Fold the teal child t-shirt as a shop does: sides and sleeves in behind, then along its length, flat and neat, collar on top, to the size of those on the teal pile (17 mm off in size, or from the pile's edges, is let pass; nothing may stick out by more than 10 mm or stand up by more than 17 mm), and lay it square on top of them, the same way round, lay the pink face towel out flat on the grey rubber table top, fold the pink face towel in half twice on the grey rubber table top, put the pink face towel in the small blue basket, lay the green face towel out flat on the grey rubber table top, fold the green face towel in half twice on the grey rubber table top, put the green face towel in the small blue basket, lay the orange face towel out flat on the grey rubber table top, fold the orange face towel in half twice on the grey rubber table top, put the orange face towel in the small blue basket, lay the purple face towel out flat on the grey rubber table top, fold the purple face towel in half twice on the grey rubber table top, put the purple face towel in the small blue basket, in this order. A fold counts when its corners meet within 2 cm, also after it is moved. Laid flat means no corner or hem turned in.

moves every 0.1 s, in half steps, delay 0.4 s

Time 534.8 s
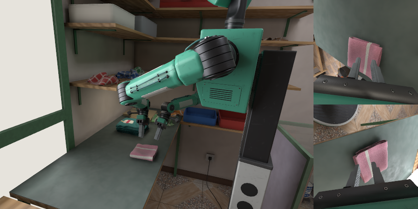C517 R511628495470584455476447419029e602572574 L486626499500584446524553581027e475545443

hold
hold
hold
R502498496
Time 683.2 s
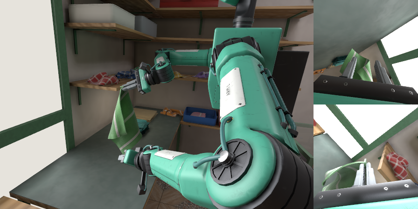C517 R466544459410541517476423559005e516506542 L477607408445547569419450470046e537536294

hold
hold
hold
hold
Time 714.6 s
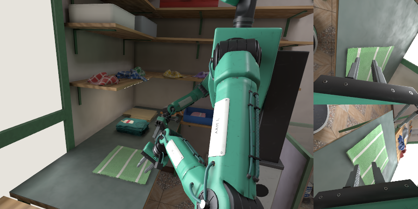C517 R509625488461564434467423445031e600563580 L493625420448581525420443517030e542571316

hold
R499498498
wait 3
R493494498494506499500 L497498500
R484490495488512497500 L493498501499500498500
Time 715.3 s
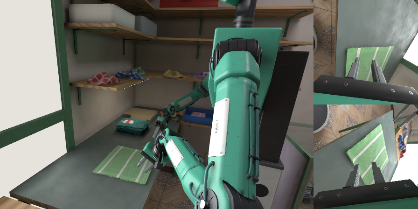C517 R509625488461564434467423444031e600563580 L493625420447581525420443517030e542571316

R472486494481516495500 L490498503499500496500
R464482493476520496500 L488498504498500494500
R461480492474522495500 L485498504498502494500
R461480495474522495500 L485496504499502496503
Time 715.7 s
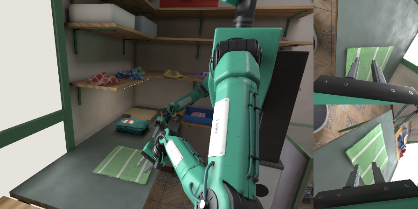C517 R508625488460563434466423446031e600564580 L493625420447581525420443517030e542571316

R463480498474522495500 L488496504499500496500
R463480501475524494500 L488496504498500494500
R461480502475524494500 L486498505498500494500
R460480504474524495500 L485498504499500496500
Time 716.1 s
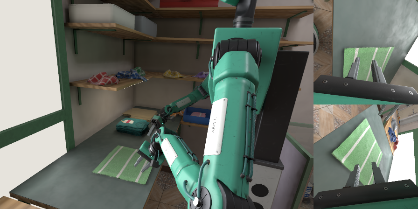C517 R501622487454555430458418462031e599566577 L490625420450583524418446518030e538571317

R462480504474522495500 L487498503499500496500
R462480507475522494500 L487496503499500496500
R462482507475522494500 L486498505499500496500
R462482509475524494500 L486498505498500494500
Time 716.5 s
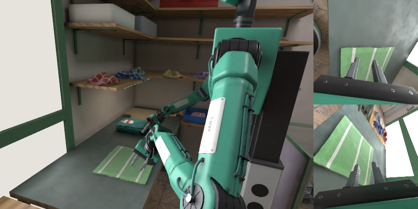C517 R492618486444544429449415487031e599570574 L487625421454586523416450520033e535572319

R463482511474524492500 L486498505
R464484513474522492500 L488498504499502496500
R464484513475522494500 L488498504498502494500
R464486515475524494500 L485498504499500496500
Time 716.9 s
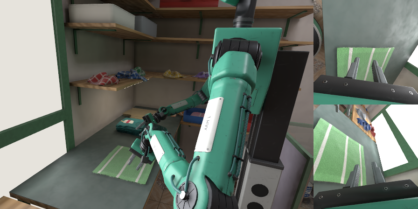C517 R482614488433532433445418516031e598575569 L483624423457588522414453520033e532572321

R465486517475524494500 L486498505499500496500
R467486516475522494500 L488498504499500496500
R466488519475522494500 L487498503499500496500
R466490519474524492500 L487498503498500494500
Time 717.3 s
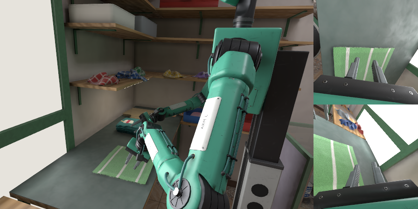C517 R474611491424523440445427541031e597578565 L480624424461590521412457521033e528572323

R469492519475524491500 L486498505
R469494522475524491500 L486500505499500496500
R470496521477522493500 L486500505498500494500
R473496521477522493500 L488498504
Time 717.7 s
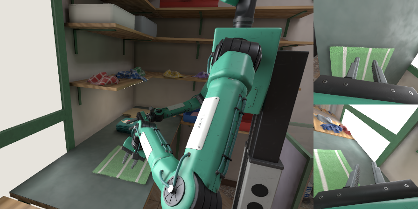C517 R466608495415517450451440563031e595580562 L477624425464591521411460521033e526572325

R473494524474524492500 L488498504499500496500
R473496524474524492500 L487498503499500496500
R474500522475522491500 L487500503499502496500
R477500523475522491500 L488500504498502494500
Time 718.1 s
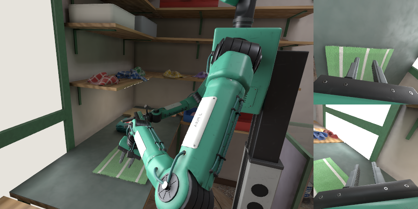C517 R458607499408515462460457581031e588578564 L473625426468593519409464522033e523573327

R477502523475524491500 L486500505
R479502522475524491500 L486500505499500496500
R480504523475522491500 L488500504499500496500
R482506522477522490500 L488500504499500496500
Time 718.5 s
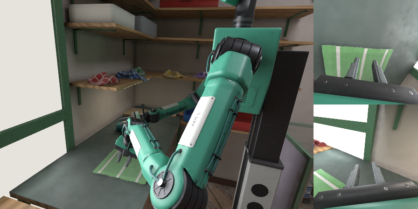C517 R452607503404514474471474592031e584578561 L470625426471594519408467523033e520573329

R483508521477524490500 L488500504498500494500
R486508518478522492500 L488500504
R493506511486514495500 L492500503499500498500
hold
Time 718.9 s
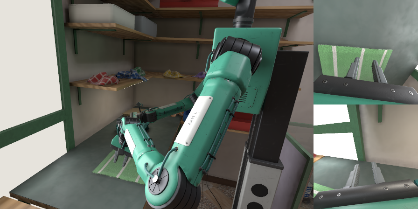C517 R447608508402518488487494599031e581580558 L467625427475595518407471523033e517573332

hold
hold
hold
R496504508489508496500 L496500501499500498500
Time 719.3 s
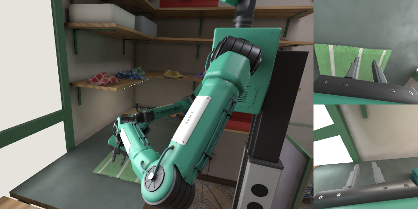C517 R443610512403524500503511599031e578581555 L464625428478596517406474524033e515573334

R489510516480518490500 L490500503499500496500
R486512518476524488500 L486500505499500496500
R488514517476524488500 L485500507499500496500
R491514517476524488500 L486502505498502494500
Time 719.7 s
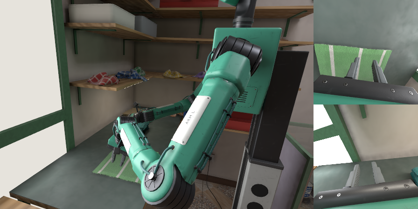C517 R443610513403524501504511599031e578581555 L464625428478596517406474524033e515573335

R493514513476522488500 L488502504498502494500
R494516512476522488500 L488502504499500496500
R495516509479524489500 L488502504499500496500
R498516507477524487500 L486502505499500496500
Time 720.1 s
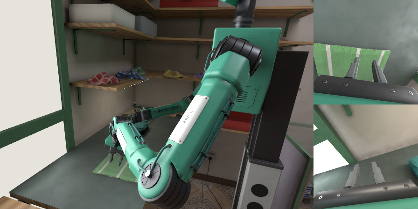C517 R440613516406531510518525595031e575582551 L461626429481597516406477524033e513574337

R498518507477522487500 L486502505499500496500
R498520507477522487500 L486502505499500496500
R499518506477522487500 L488502504498500494500
R502518503478522484500 L488502504
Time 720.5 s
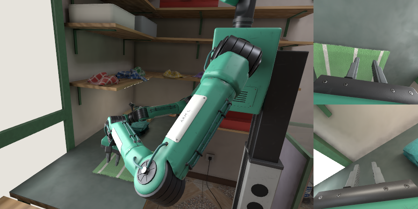C517 R438617519412544520539540583031e571583546 L458627430486598515405482525033e510574340

R504518502478522484500 L486504505498500497500
R506520498478522484500 L486504505498500494500
R508520497478524484500 L486502505498500494500
R508520494478522484500 L486502505499500496500
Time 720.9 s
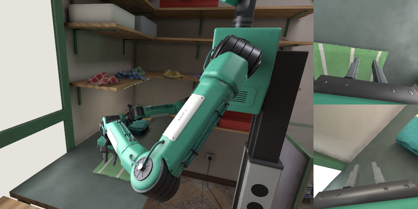C517 R437622520421556526556548567031e567584541 L454628431490598514404486525033e508574343

R508518491479522483500 L488504504499502496500
R508518491479522483500 L485504504499500496500
R509516488479522483500 L486504505499500496500
R510514487478520482500 L486504505499500496500
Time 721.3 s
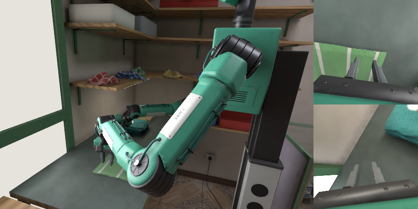C517 R437626520432568527571550550031e563584535 L451629432493599513404490525033e505574347

R513514485478520482500 L486504505498500494500
R516514482480520480500 L486504505496500495500
R520512477480518480500 L486504505498502497500
R522508476480518480500 L486504505499502496500
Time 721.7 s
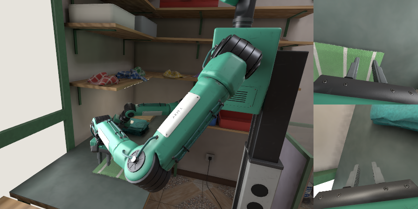C517 R439631518448582525585546526031e558584529 L447630433497599512404494526033e503573351

R522506476478520479500 L486504505499500496500
R520504474480520478500 L486504505498500494500
R522502473480516478500 L486504505498500494500
R522500470480516478500 L485504507499500496500
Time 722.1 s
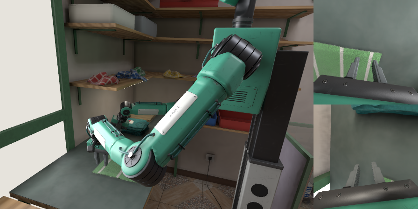C517 R442634514464592517593535507031e553583524 L444632434501599510404499527033e500573355

R522498470482516476500 L486506505499500496500
R523496467480516475500 L486506505498500494500
R523496467482514476500 L485504507498500494500
R519496472485512481500 L489504506
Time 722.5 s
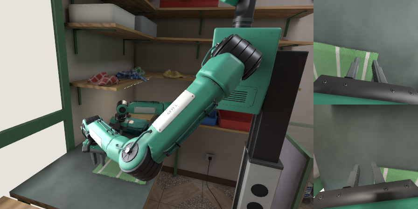C517 R445635509480598508597521491031e549581519 L441633435505599509404503527033e498572359

R515498483490508487500 L492502503499500498500
R508498491494504495500
hold
hold
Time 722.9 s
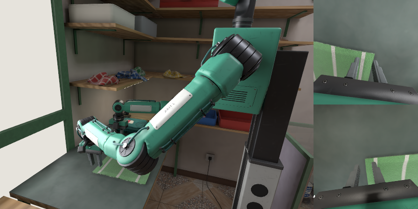C517 R450635501500600493597498476031e544577514 L436635437510599508404508527033e495571365

hold
hold
hold
R504498502
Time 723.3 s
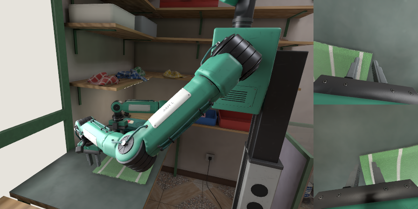C517 R452635498505599487596491473031e542576513 L435635437511599508404509527033e494571366

R505498504
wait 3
R499506498 L501504502
R496514498499502498500 L501512504
R496522498 L501520507
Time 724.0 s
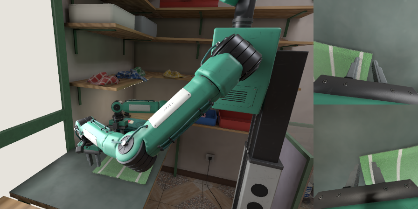C517 R452635499505599488596492473031e543577513 L435636437511599508404509527033e494571366

R496528501500502500500 L499526506499498498500
R500532500500502500500 L501528504
R502530499 L502528503
R503524500 L503524500
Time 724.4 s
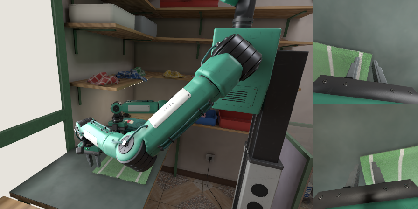C517 R451638498506599487596491472031e541576512 L435638438511599508404509527033e494571367

R503514500500500500500 L503514500
R503506500 L503506500
hold
hold
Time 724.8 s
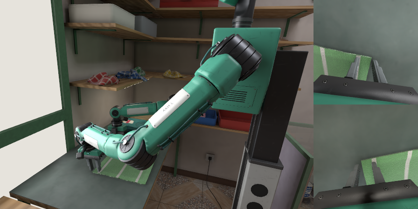C517 R450644498506599487595490471031e539574511 L434644438512599508404510526033e495573370

R503500500
R503502500 L503504500
R503506500
hold
L504506502
hold
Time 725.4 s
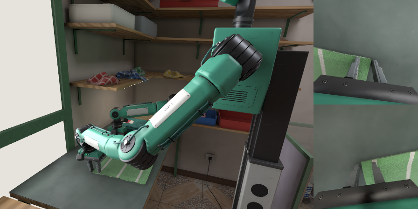C517 R450647498506599487595490471031e539573510 L434645438512599508404509526033e495573371

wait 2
R504506499499500498496 L506506501500500497494
R507508499499500496500 L507506499499500496500
R512506499498500494494 L510504500498500494493
R513506497498500494500 L512504499498500494500
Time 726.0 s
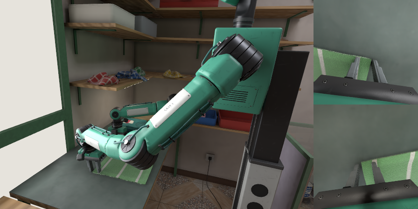C517 R450647498506599487595491471031e538573510 L434645438511599508404509526033e495573371

R515506496497500492493 L516504498498500491493
R518506496495500491500 L518506496497500490500
R518506496496500488493 L516504498497500490494
R519506495496500485500 L518506496496500485500
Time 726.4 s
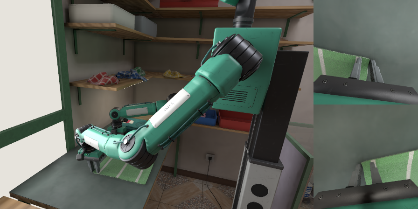C517 R450647498508599487595489471023e538573510 L434645438513599507404510526022e495573372

R519506495496500488496 L516504498497500487496
R519506495497500492500 L518504496497500490500
R518506496498502494497 L515504496498500494497
R516504498 L513504497
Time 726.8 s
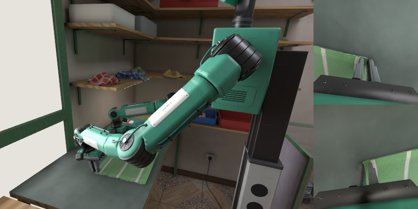C517 R451647498512598485594484471012e535570510 L435645438517598506405515526012e494572373

hold
hold
R510506500499500498497 L509506498499500498497
R510506500499500498504
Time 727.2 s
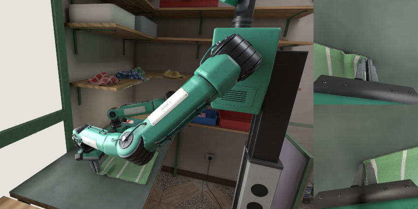C517 R452647497517597484594479472008e534568509 L437645438523597504406522525005e493572375

R510508500500500497504 L506506498500500500500
hold
hold
R510508500500500500500 L503506498500500500504
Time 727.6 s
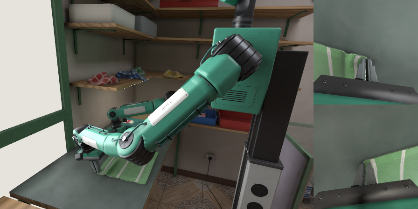C517 R453646497518597483593478471006e534568509 L438645438524597504406522525003e493572375

hold
hold
hold
hold
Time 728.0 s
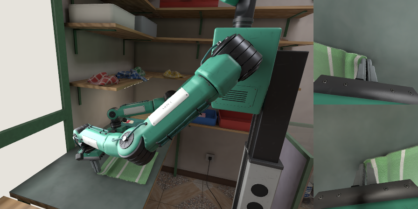C517 R453646497518597484593477471006e533568509 L438645438524597504406522526003e493572375

hold
R507502502502500506500 L505500496501498507500
R507494502505500514500 L505492496504498515500
R510480500507502522500 L506478495504498522500
R513468500509502528504 L509468495507498528500
R517460499512500531504 L513458497507498532500
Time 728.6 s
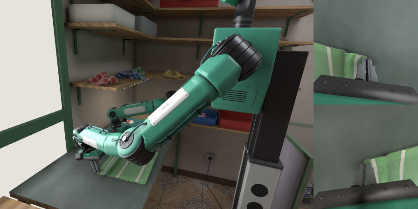C517 R453646497518597484593478472006e533568509 L437645438524597505406522526003e493572375

R520452497512500531500 L520450497509498531500
R532446493509502531500 L531442494509496531500
R544440491508502529500 L541438491508496529500
R551444491509502528500 L550442489507496528500
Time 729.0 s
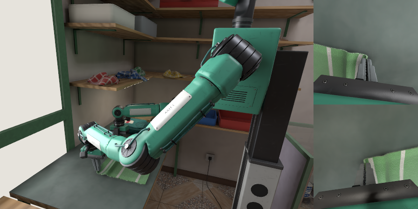C517 R454642497503599488595494470003e546580512 L438641437508599508403506525002e497574365

R555450490509502528500 L555450490507498528500
R561460488508500527500 L561462488507498528500
R566468487508500527500 L565470485508496527500
R569476487508502529500 L567476486508496527500
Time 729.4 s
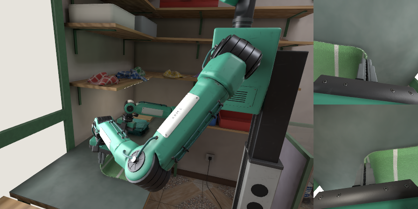C517 R459632495482598495594515469003e563590515 L443631436487598514404484522002e504574350

R572484485507502528500e600520501 L570482486507498528500
R572492485508502527500e600516498 L571492488507498528500
R570500486508502527500e602510501 L572500485507496528500
R569510487509502528500 L570506486507496528500
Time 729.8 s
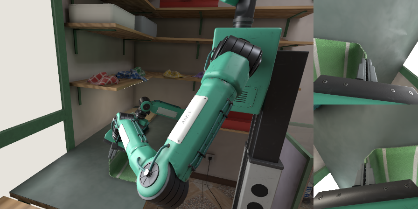C517 R471622493462593501588536470003e581597517 L456621433467593518409463519002e514574337

R567516486509502528500 L567512486507498528500
R565524485508500529500 L566524487507498528500
R561532488507500528500 L563534486507496528500
R559544487505500516500 L560544489505498519500
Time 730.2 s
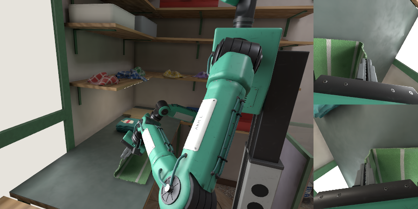C517 R488620489442581508577557472003e604600518 L473618429446581523419442513002e527575327

R553554489502500506500 L553552489
R539564492 L541562491
R529568495500498500500 L528566493
R519556498 L518554496
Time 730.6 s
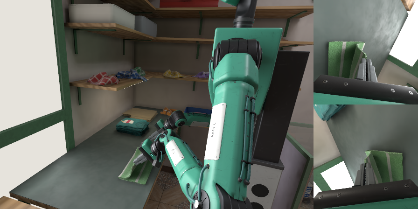C517 R502625486426567513563574475003e627599518 L487624426430567525433427508002e544577322

R510538500 L512538499
R504520499 L506520501
hold
hold
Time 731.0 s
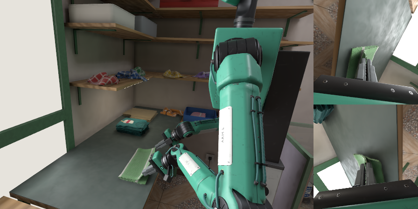C517 R511638484425564513561576476003e637596516 L496637424428564525435424507002e553579322

hold
R501496502498498501511 L500496500498500501512
R504494499500498503514 L504494499500502503515
R518494496 L518494496500502503500
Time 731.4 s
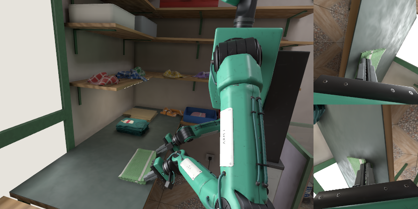C517 R512644484425564513561576476003e638596516 L497642424428565525435424507002e554580323

R531498491500500500503 L531494491
R533494490499500496500 L533492490499500498500e507492489
R527490492498500494500 L525490493498500494504
R518480496498500491500 L515480496498500491500
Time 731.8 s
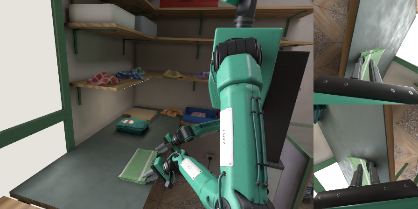C517 R513643484424564512560576477017e638596517 L497642424427564526436424508017e554580323

R513472497497500490500 L510472497498500491500
R507472499498498491500 L507472499498502491500
R504480499499498496503 L504478499498502494500
R502488499499500498500 L503488500
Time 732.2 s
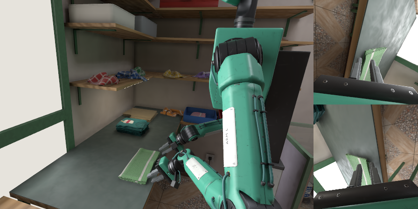C517 R518642482425565512562575476020e642595516 L503641422429565525434425509021e556578321

hold
hold
hold
hold
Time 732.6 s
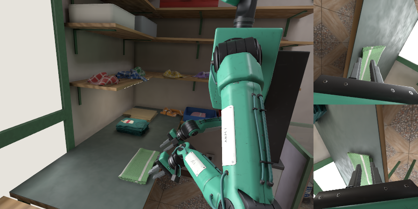C517 R520636482429570510567570476023e642594518 L504635422433570525430430511021e554576319

hold
Re489500519
R501498502e469498555
Re453496577
Re444492581
Re439490578
Re437486572
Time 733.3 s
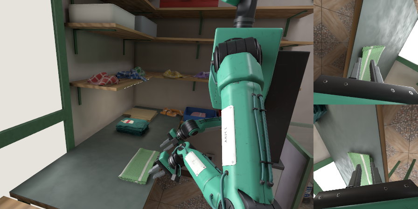C517 R520636481430570510567570475023e641594520 L505635422433570525430429511021e554576319

R501498502500500500500e435484566
Re431482561
Re430480557
R500498500e428476551
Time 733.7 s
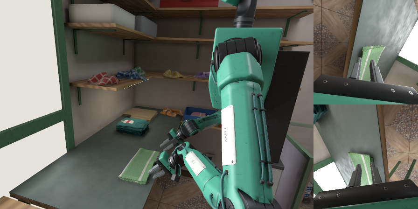C517 R520636482430570510567570475023e630593536 L504635422433570525430429511021e554576319

R500498500500500500500e426474545
Re425472541
Re424472536
R500498500e425470531
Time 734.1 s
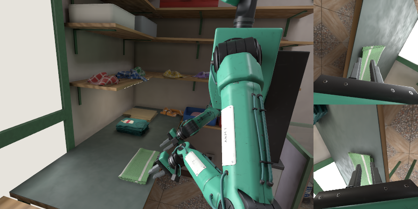C517 R520636482430570510567570475023e615589550 L504635422433570525430429511021e554576319

Re424468526
Re432470520
hold
hold
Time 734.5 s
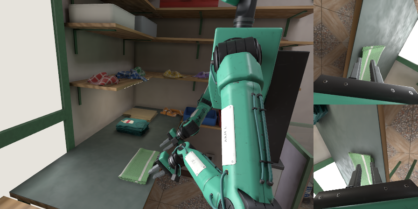C517 R520636482429570510567570475023e599583559 L504635422433570525430429511021e554576319

hold
R503498500
hold
Le483498501
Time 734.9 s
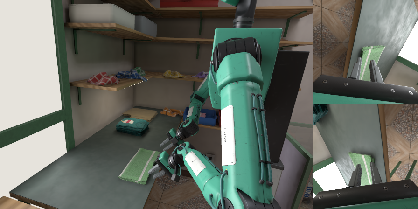C517 R520636482430570510567570475023e586578563 L504635422433570525430430511021e554576319

Le457492500
Le440488501
L500498500e434486503
Le435486505
